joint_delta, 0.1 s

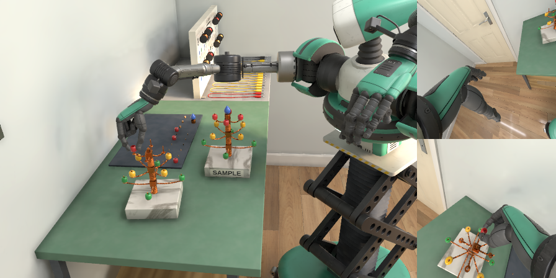R joints 100 37 -74 67 -121 74 -116, 723 -232 1024, 12 22 -97, 87 -48 0, 4, tips 17 33 124, 16 60 125, 7 45 63, -10 43 56, -22 42 51. L joints 104 69 -41 121 89 -111 47, 401 269 1187, 0 0 -100, -100 0 0, 96, tips 15 12 123, 21 -106 124, 4 -106 125, -13 -107 122, -28 -104 102. Torso joints 204. Base. Camera 995 698 1537, -43 -77 -47, -86 51 -6

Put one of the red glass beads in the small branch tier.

R495501498500498494502496t501511497i502488496m500500500r500500500l501499500 B500500500
